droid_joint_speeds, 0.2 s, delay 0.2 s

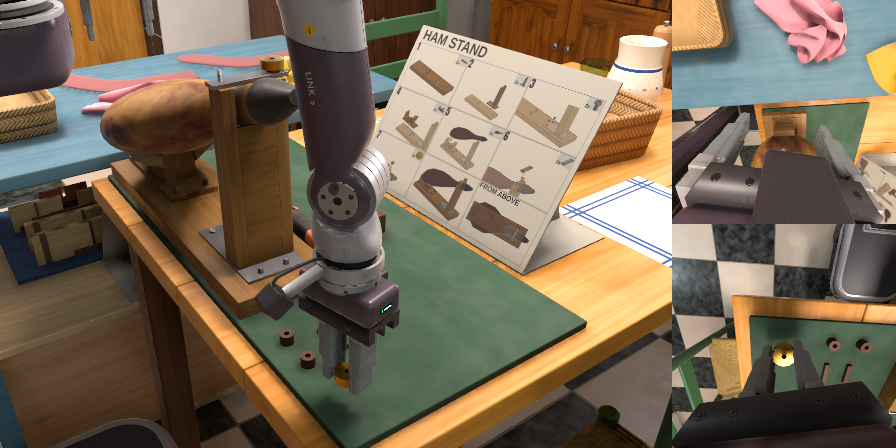R joints 53 60 37 74 -2 9 -66, 282 -483 820, -1 0 -100, -26 97 0, 28. L joints 28 19 35 112 0 15 48, 325 331 1017, 0 0 -100, 97 -24 0, 94. Torso joints 855. Base. Camera -22 -930 1310, 47 73 -50, 84 -55 -1

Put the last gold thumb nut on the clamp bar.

[-0.11, -0.78, 0.04, 0.61, 0.01, 0.13, 0.09, 1.00, 0.00, 0.00, 0.00, 0.00, 0.00, 0.00, 0.00, 0.00, 0.000, 0.000, 0.000, 0.00]
